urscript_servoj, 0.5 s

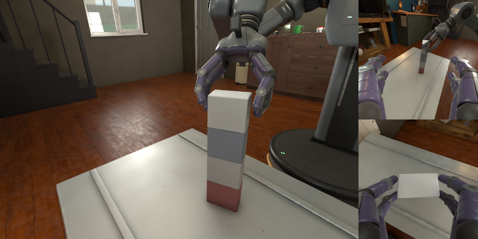R joints 48 32 -40 88 -133 71 -81, 780 -75 707, 56 26 -79, 42 -91 0, 95, tips 22 -57 176, 22 57 176, -22 57 176, -22 -58 176. L joints 10 27 13 112 88 -79 47, 671 237 790, 47 -83 -29, -86 -50 6, 151, tips 22 88 176, 22 -88 176, -22 -88 176, -22 88 176. Torso joints 379. Camera 1101 168 846, -54 -74 -40, -79 61 -5
servoj([0.8410, 0.5662, -0.6944, 1.5436, -2.3222, 1.2475, -1.4116]) # right
rq_move(94) # right
set_thumb([0.022, -0.057, 0.176]) # right
set_index([0.022, 0.057, 0.176]) # right
set_middle([-0.022, 0.057, 0.176]) # right
set_ring([-0.022, -0.058, 0.176]) # right
servoj([0.1798, 0.4693, 0.2312, 1.9625, 1.5415, -1.3812, 0.8210]) # left
rq_move(0) # left
set_thumb([0.022, 0.088, 0.176]) # left
set_index([0.022, -0.088, 0.176]) # left
set_middle([-0.022, -0.088, 0.176]) # left
set_ring([-0.022, 0.088, 0.176]) # left
set_torso([0.379])

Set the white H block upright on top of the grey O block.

servoj([0.8596, 0.6161, -0.6729, 1.6386, -2.2837, 1.3202, -1.3748]) # right
rq_move(73) # right
set_thumb([0.022, -0.063, 0.176]) # right
set_index([0.022, 0.064, 0.176]) # right
set_middle([-0.022, 0.064, 0.176]) # right
set_ring([-0.022, -0.063, 0.176]) # right
servoj([0.1793, 0.4693, 0.2316, 1.9636, 1.5416, -1.3812, 0.8212]) # left
